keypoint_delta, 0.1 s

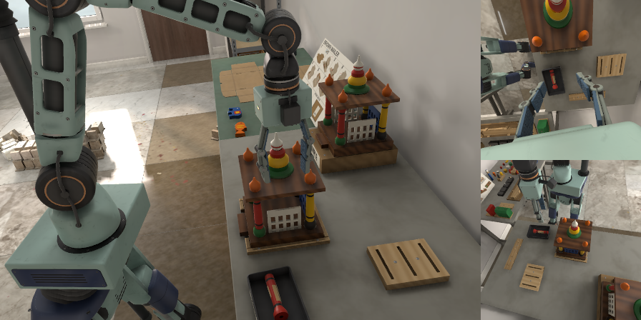R 49 452 632, 0 100 1, 97 -1 25, 75. Base. Camera 765, -6 55 83, 99 10 0

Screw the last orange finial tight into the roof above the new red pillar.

done
